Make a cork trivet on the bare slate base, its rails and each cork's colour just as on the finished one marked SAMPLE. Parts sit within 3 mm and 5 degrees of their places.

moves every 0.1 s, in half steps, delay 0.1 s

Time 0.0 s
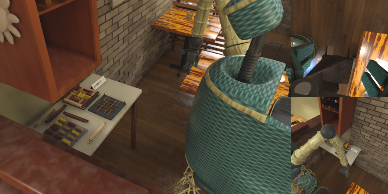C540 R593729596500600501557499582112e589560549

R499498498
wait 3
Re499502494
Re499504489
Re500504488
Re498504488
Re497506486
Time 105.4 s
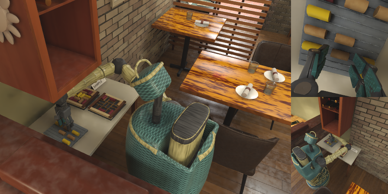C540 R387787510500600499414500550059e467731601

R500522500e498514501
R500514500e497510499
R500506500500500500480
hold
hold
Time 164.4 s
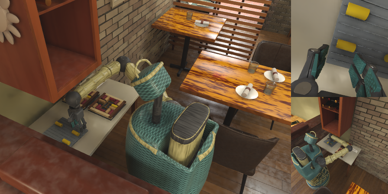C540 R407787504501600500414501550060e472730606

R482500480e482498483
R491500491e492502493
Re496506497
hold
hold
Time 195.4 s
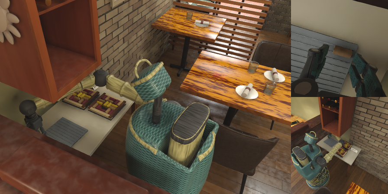C540 R352787484501600499414501550059e439734566

hold
hold
hold
R498510501
R498522501
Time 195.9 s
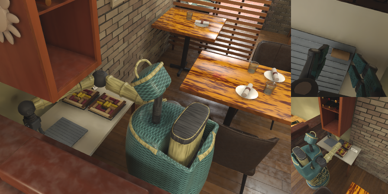C540 R351787483500600499414501550059e439734565

R498526501
R500522500e498516501
R500514500
R500508500500500500480
hold
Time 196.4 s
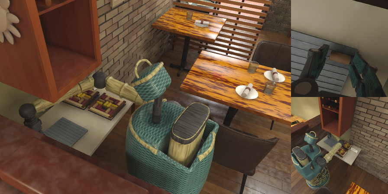C540 R350792483500600499414501550059e438737565

hold
hold
R500498500
R500486500
R503472501
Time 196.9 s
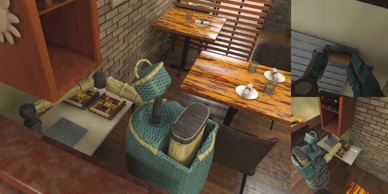C540 R350793483500600499414501550048e438737565

R512452509e507478510
R526442523e520474528
R555454548e536478558
R578474569e555488586
R590490583499498498500e569496599
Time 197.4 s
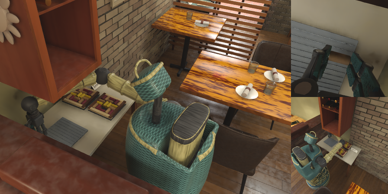C540 R356782488500600499414500550048e443731572

R593500584e575502598
R594502581e580504593
R594504581e580506586
R594504581e585506582
R594504581e589506577
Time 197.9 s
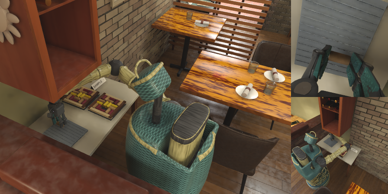C540 R381781510499600499413500549048e464731598

R594504581501498497500e594508574
R595504583e602508572
R594506581e607510568
R594504581e610510561
R594504581e613508555
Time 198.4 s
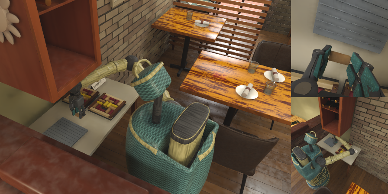C540 R407782532499600499413500549048e491733619

R592504582e618512550
R592504582e621514544
R590504579e622514537
R576504566501498497500e602510525
R557504551e582506517
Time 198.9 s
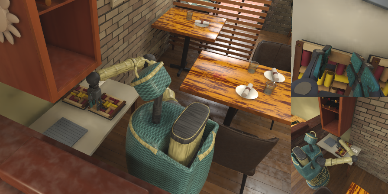C540 R431783554500600499413500549048e524737632

R536502533e553506510
R522500520
R509500509
hold
hold
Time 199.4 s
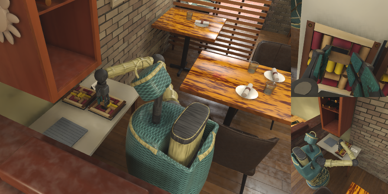C540 R441783563501600499412501548048e537738634

R499512498
R499524498498500501500
R499528498
R502524499
R502518499
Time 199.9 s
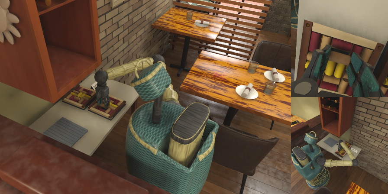C540 R441787563500600498412501548048e537739634

R499512498
hold
R500502500500500500510
R500500500500500500506
hold
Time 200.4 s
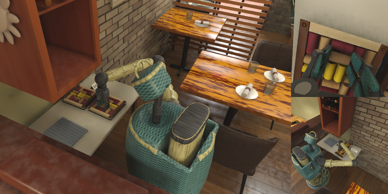C540 R441790562500600498412501548053e537741635

hold
R500498500
R503490501e503502501
R511478503e509496500
R527470508e531492504
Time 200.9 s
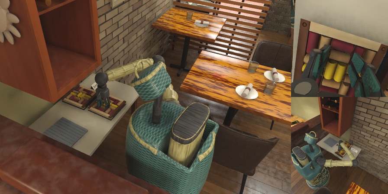C540 R441790563500600498412501548054e538741635

R549466515500500500540e551490502
R572470525500500500540e584494505
R588478532500500500540e606502502
R597484532500500500533e616502497
R598488534501500497500e619508493
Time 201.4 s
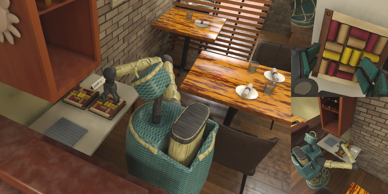C540 R459782569499600498412500548102e562739635

R598490534e618514487
R598492534
R598492534
R595492533
R580494527
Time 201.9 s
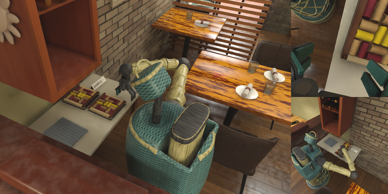C540 R483779578500600499412500548112e589742631

R561496520
R539496513
R523496508
hold
hold
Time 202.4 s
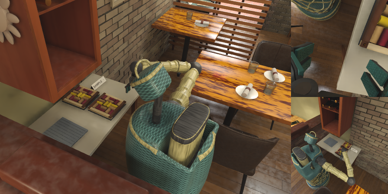C540 R498778583500600499412501548112e608745624

R499500498
hold
hold
hold
hold
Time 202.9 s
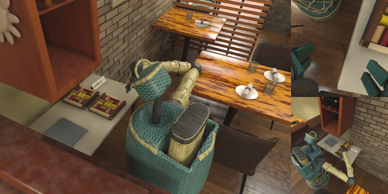C540 R498778583501600499412501548112e608745624

hold
hold
hold
hold
hold
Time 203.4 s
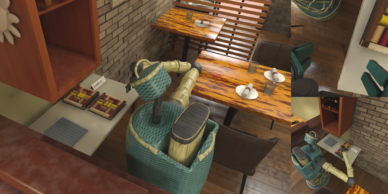C540 R498778583501600499412501548112e608745624

done
